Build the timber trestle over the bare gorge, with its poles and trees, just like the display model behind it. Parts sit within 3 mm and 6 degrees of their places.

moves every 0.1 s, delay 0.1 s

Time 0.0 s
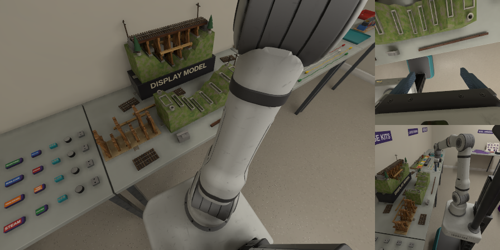C553 R564598381500600500589500545110e529514297 E473553

hold
R493501499
R482504497500500500460
R465507495500499500460
R449509492500498500460
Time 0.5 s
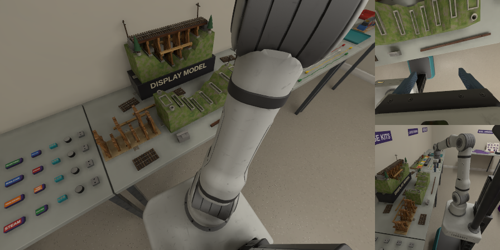C553 R559599380500600500589500545097e528514296 E473553

R439511491500498500460
R435512490500498500460
R434512490500498501460
R433512490500498501463
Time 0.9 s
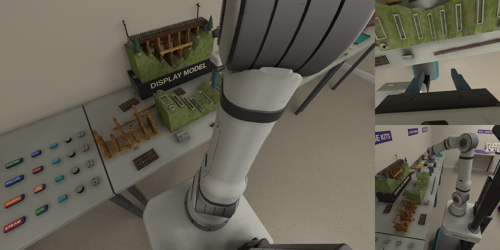C553 R530604376501600500588499548057e522513288 E473553

R433512490
R433512490500499501500
R433512490500498501500
R433513490
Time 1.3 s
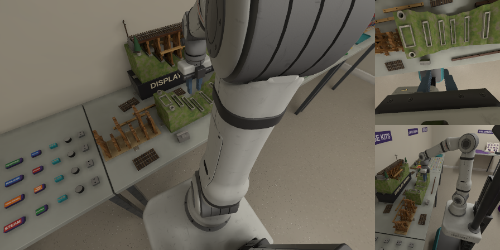C553 R503609372501600500587499550029e519513287 E473553

R433513490499498501500
R433512491
R433512491500498501500
R433512491500498501500
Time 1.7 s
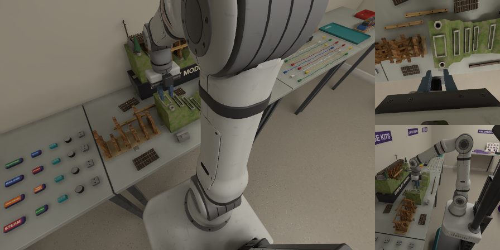C553 R475615367501600500586499552029e513514293 E473553

R439512492500498501500
R447512493
R460510495500499501500
R472507496
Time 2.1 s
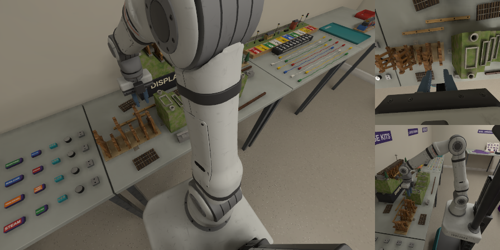C553 R454619364501600500584499554029e505516299 E473553

R485504498
hold
R499500500
hold
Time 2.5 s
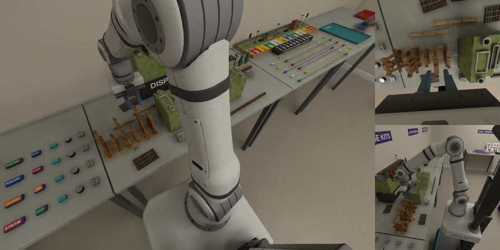C553 R450620364500600500584500554029e502517300 E473553

hold
R499508500
R497520500
R496527500
R497526500
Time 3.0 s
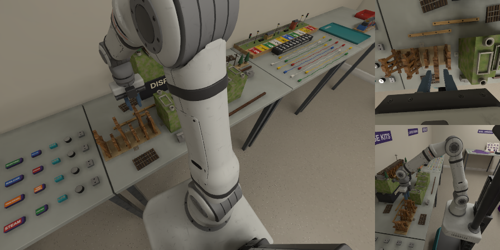C553 R449626364500600500584500554029e500518303 E473553

R500517500
R500507500
hold
R500500499500499500479
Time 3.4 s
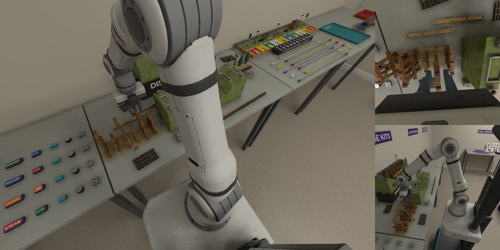C553 R448632364500600500584500554029e498519305 E473553

hold
R500500500500500500500
hold
hold
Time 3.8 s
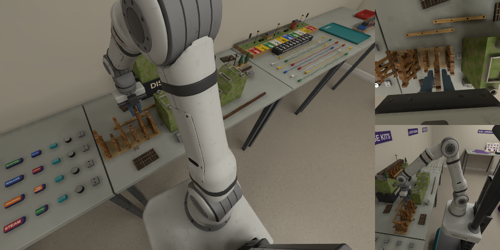C553 R448632364500600500584500554016e498519305 E473553

hold
hold
hold
R501489500
R501476500
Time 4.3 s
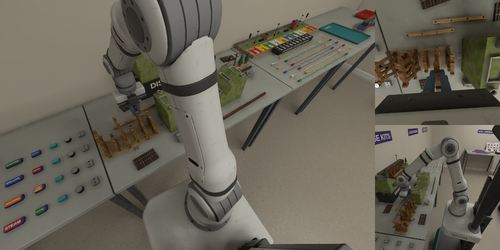C553 R448631364500600500584500554012e499519304 E473553

R501458499
R501446500
R506439504
R512439508
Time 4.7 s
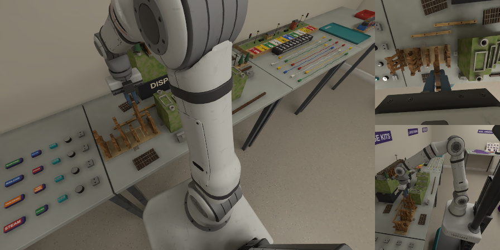C553 R449613364500600500584500554012e503516299 E473553

R518440511
R520442512
R520447512
R517456511
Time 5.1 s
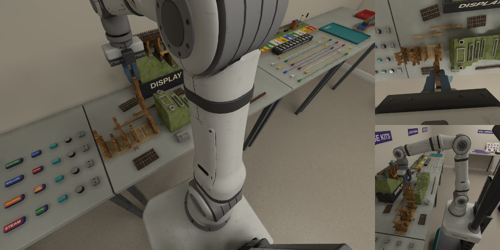C553 R457586369500600500584500554012e511514293 E473553

R516472510
R516487511
R522504515
R528515519
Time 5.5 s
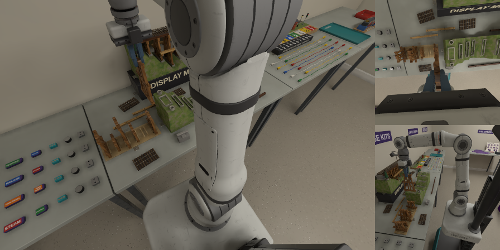C553 R464579374500600500584500554012e512514293 E473553

R535515522
R540509525
R546506530
R551509534
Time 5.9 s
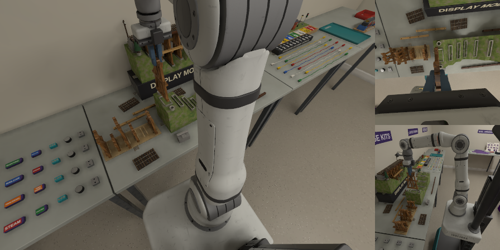C553 R481584384500600500584501554012e514515297 E473553

R551518534
R550527532
R547534530
R545538530
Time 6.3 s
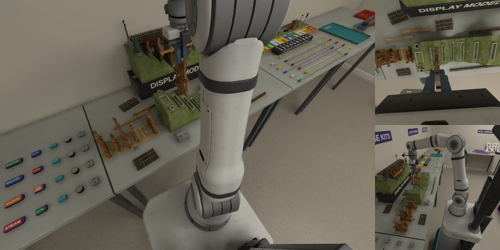C553 R501594398500600500584501554012e516517307 E473553

R541541527
R536542524
R525541516
R513539509
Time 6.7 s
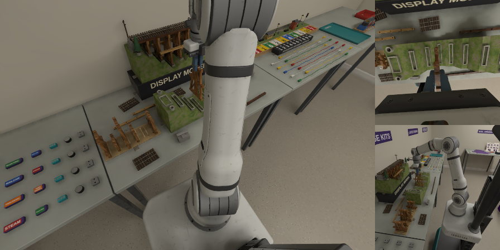C553 R516611407500600499584501554012e519521319 E473553

R504530503
R501521500
R500510500
hold
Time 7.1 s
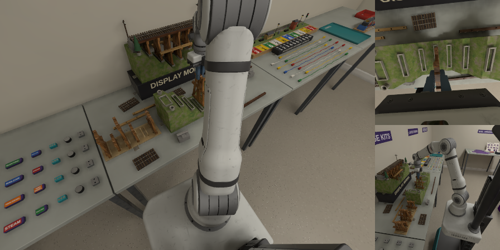C553 R518621408500600500584500554012e520523322 E473553

hold
hold
R500501499
R499503499
R498505499
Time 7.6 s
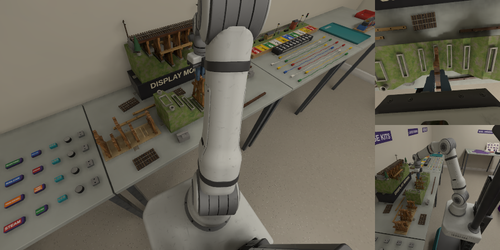C553 R517621408500600500584500554012e520523323 E473553

R498506500
R498505499
R499505499
R499505499
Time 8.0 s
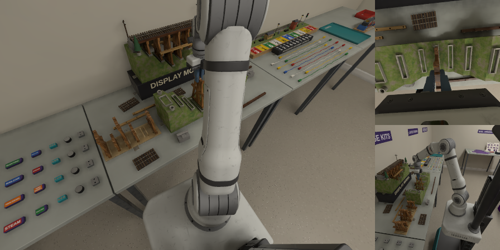C553 R516624407500600500584500554012e519523323 E473553

R499506500
R499506500
R500505499
R500505499
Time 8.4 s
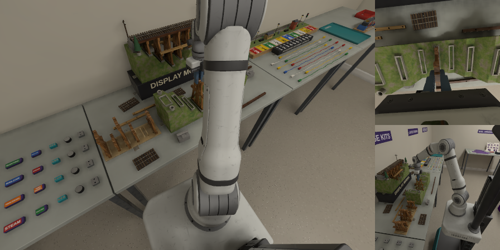C553 R516626407500600500584500554012e519524324 E473553

R500506500
R500506500
R500505500
R500503500
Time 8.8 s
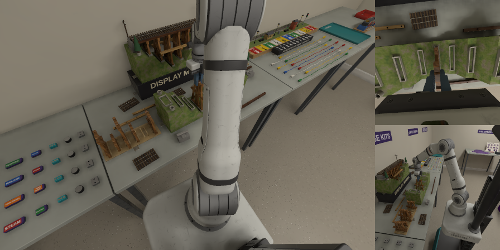C553 R516628407500600500584500554012e519524325 E473553

hold
hold
R500501500500500501513
hold
R500500500500500500500
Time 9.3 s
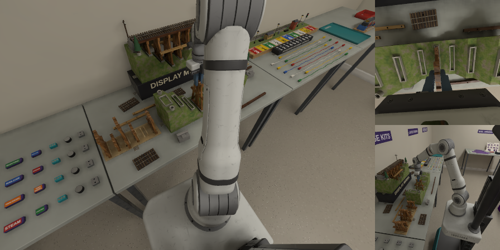C553 R516629407499600500584501554023e519524325 E473553

hold
hold
hold
hold
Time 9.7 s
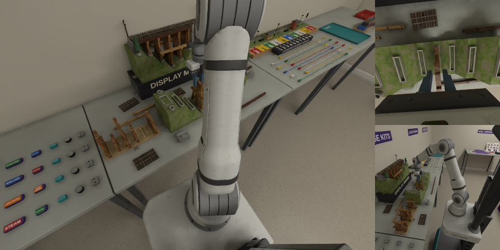C553 R516629407500600500584500554025e519524325 E473553

hold
hold
R505501489
R511503476
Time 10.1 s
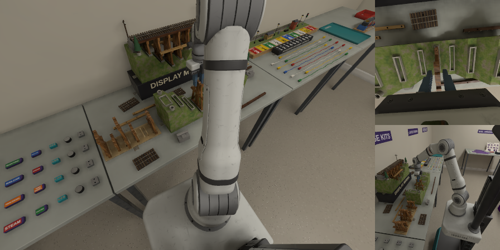C553 R517629406500600500584500554025e520524324 E473553

R515506459500501500500
R514509447500502500540
R508514438500503500540
R498517436500503500540
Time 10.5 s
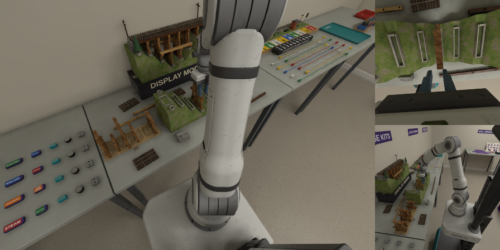C553 R522632389500600500585500553025e521519315 E473553

R484520439499503500540
R471522445499503500539
R461523453
R456523462500502500500
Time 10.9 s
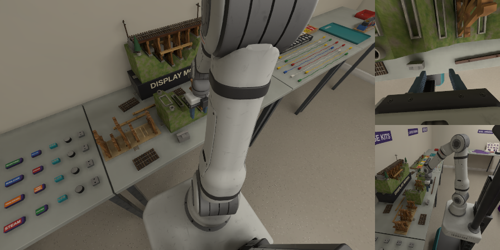C553 R514640365500600500587500549059e520515300 E473553

R459525472
R467527480
R481525490499501500500
R492519497
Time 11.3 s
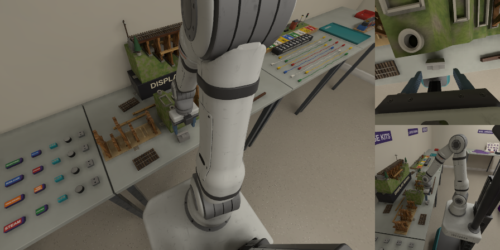C553 R499650354500600500588500548076e515515300 E473553

R498511500
hold
hold
hold
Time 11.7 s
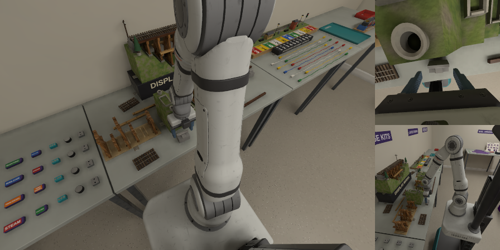C553 R498654354500600500588500547076e512517306 E473553

R501507502
R501514503
R501522502500500501500
R501523501
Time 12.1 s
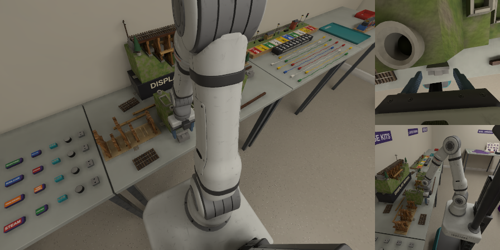C553 R498660354500600500588500547076e511519311 E473553

R501520500
R500513500
R500507500
R500502500
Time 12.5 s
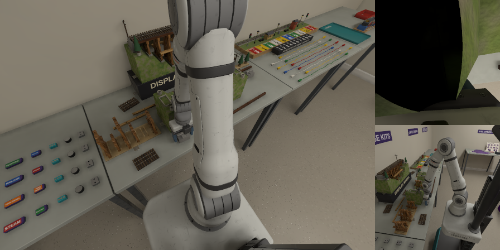C553 R498666354499600500588501547076e509521318 E473553

hold
R500499500500500500474
hold
R500500500
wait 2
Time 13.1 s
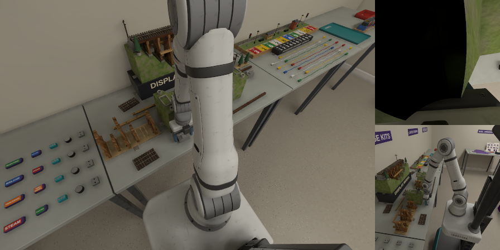C553 R498666355499600500588501547067e509521318 E473553

hold
hold
hold
R500488500
R500474500500500500490
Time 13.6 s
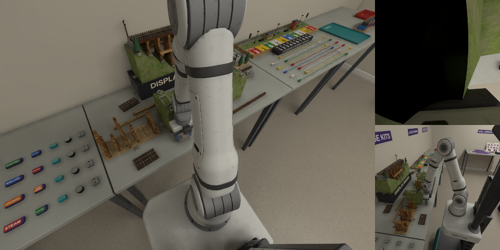C553 R498666354499600500588501547058e510521316 E473553

R500456500
R500443500500498500500
R497436504500491500500
R493434509500483500500
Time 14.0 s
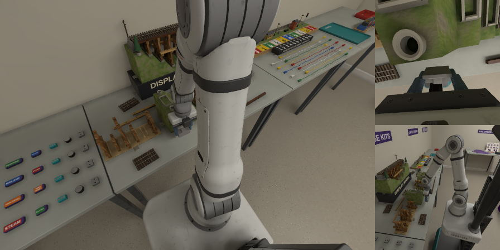C553 R498646355499600500587501549058e516514295 E473553

R490437514500477499500
R489443516500474499500
R488457517500471500500
R487471518500469500500
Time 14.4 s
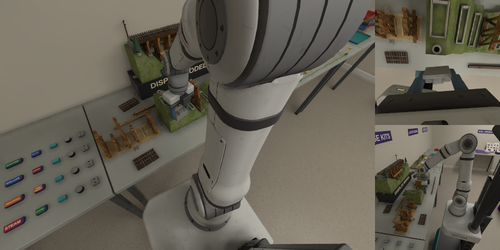C553 R494624360500600500571500571058e519513285 E473553

R485489520500467500500
R484500521500465500500
R484504523500462500500
R483502524500460500500
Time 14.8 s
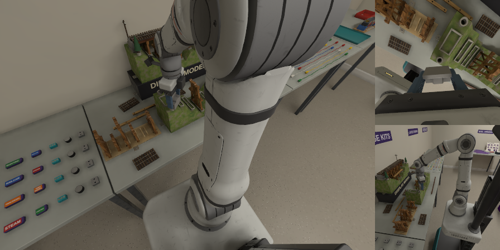C553 R489617367500600500531500595058e517513290 E473553

R483500524500459501500
R483501524500460501500
R485504521501464500500
R488509517501470500500
